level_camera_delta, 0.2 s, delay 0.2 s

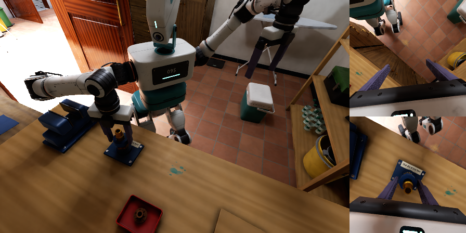R -188 523 363, 0 100 0, 99 0 -12, 66. L 368 340 589, 0 100 0, 88 0 47, 128. Base. Camera 606, 3 73 68, 100 -4 0

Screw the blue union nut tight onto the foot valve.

R500500500500503500479 L500500500 B500500500
